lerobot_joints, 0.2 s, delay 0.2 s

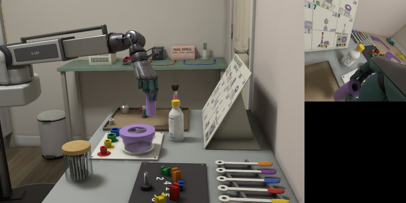R joints 34 97 201 -25 -70 46, 653 -479 129, 0 1 -100, 24 -97 -1, 29, tips 15 24 122, 24 68 123, 6 68 123, -8 28 66, -17 30 57. Torso joints 595. Base. Camera 495 -1719 466, 13 95 -28, 99 -14 -4
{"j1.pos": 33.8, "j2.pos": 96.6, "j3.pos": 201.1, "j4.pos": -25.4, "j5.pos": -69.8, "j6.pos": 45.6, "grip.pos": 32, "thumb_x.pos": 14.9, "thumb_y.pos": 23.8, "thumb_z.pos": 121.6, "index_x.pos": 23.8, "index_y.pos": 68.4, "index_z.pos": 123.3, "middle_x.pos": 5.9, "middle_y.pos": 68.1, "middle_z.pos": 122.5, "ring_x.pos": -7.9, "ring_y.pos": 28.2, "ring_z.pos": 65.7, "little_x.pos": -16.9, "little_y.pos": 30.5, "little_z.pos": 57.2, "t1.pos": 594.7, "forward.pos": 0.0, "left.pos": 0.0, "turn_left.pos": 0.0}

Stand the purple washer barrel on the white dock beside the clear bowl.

{"j1.pos": 41.6, "j2.pos": 97.1, "j3.pos": 223.7, "j4.pos": -21.9, "j5.pos": -67.0, "j6.pos": 37.9, "grip.pos": 16, "thumb_x.pos": 16.8, "thumb_y.pos": 41.6, "thumb_z.pos": 116.7, "index_x.pos": 22.3, "index_y.pos": 57.4, "index_z.pos": 121.1, "middle_x.pos": 5.8, "middle_y.pos": 61.3, "middle_z.pos": 120.4, "ring_x.pos": -7.9, "ring_y.pos": 29.2, "ring_z.pos": 62.7, "little_x.pos": -16.9, "little_y.pos": 31.5, "little_z.pos": 57.2, "t1.pos": 594.7, "forward.pos": -0.2, "left.pos": 0.1, "turn_left.pos": 0.0}
